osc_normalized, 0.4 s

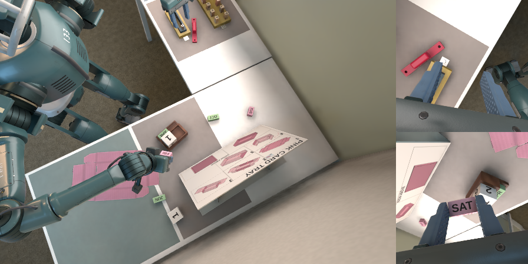R 499 -171 176, 19 33 -92, -97 -11 -24, 38. L 362 390 175, 21 -12 -97, -47 -88 1, 55. Base. Camera 645 -261 1038, -7 25 -97, 95 32 1

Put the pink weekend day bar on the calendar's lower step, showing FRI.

[-0.088, 0.242, 0.033, -0.366, -0.080, 0.284, 0.42, 0.000, 0.000, 0.000, 0.000, 0.000, 0.000, 0.00, 0.000, 0.000, 0.000]
